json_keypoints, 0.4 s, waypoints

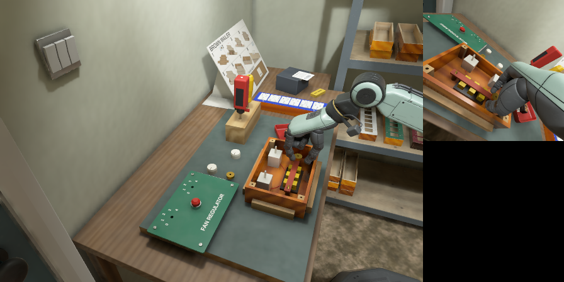R 288 350 85, 0 0 -100, 50 86 0, 11, tips 20 35 149, 21 78 150, 8 52 89, -13 49 80. Base. Camera -341 648 649, 80 -5 -60, -10 -99 -6
{"arm": {"points": [287.6, 349.5, 204.9, 280.2, 336.5, 84.8, 295.7, 363.2, 84.9], "thumb": [19.9, 35.1, 148.9], "index": [20.9, 77.7, 150.3], "middle": [8.3, 52.3, 89.5], "ring": [-13.5, 48.6, 79.7]}, "base": [0.0, 0.0, 0.000]}

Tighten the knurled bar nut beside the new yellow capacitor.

{"arm": {"points": [315.9, 330.5, 204.2, 308.4, 317.9, 84.1, 323.7, 343.9, 84.2], "thumb": [20.3, 35.5, 148.9], "index": [20.6, 76.5, 150.3], "middle": [8.3, 52.3, 89.0], "ring": [-13.5, 48.6, 79.4]}, "base": [0.2, 0.0, 0.000]}
